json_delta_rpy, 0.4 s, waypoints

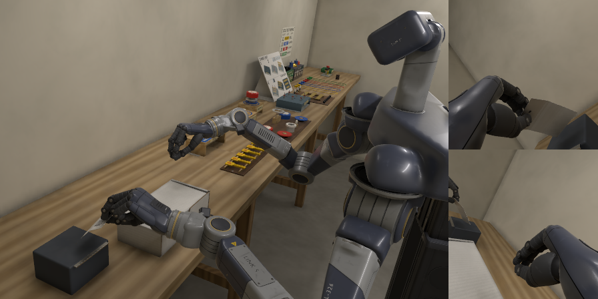R 595 -130 1032, 37 53 -76, 63 45 63, 0, tips 15 41 124, 24 50 125, 6 50 125, -10 41 60, -21 41 54. L 606 230 1028, 86 15 -48, -50 10 -86, 0, tips 15 -42 123, 23 -56 124, 6 -52 125, -10 -41 58, -21 -41 52. Base. Camera 237 868 1495, 19 -91 -38, -97 -24 9

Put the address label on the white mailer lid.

{"right": {"position": {"x": 0.2, "y": -0.7, "z": -0.6}, "thumb": {"thumb_x": 0.1, "thumb_y": 3.3, "thumb_z": -1.2}, "index": {"index_x": 0.0, "index_y": -1.6, "index_z": -0.2}, "middle": {"middle_x": -0.1, "middle_y": -1.3, "middle_z": -0.6}, "ring": {"ring_x": -0.1, "ring_y": -0.3, "ring_z": -0.1}, "little": {"little_x": 0.4, "little_y": 0.1, "little_z": 0.1}}, "left": {"position": {"x": -20.8, "y": -97.6, "z": 9.1}, "rotation": {"roll": 0.3, "pitch": -5.8, "yaw": -0.5}, "thumb": {"thumb_x": -1.0, "thumb_y": -4.0, "thumb_z": -2.0}, "index": {"index_x": -0.3, "index_y": 1.9, "index_z": -0.7}, "middle": {"middle_x": -0.2, "middle_y": 3.8, "middle_z": -2.0}, "ring": {"ring_x": -0.9, "ring_y": -1.6, "ring_z": -1.6}, "little": {"little_x": 0.2, "little_y": -0.4, "little_z": -0.5}}, "base": {"forward": 0.0, "left": -0.1, "turn_left": 0.0}}
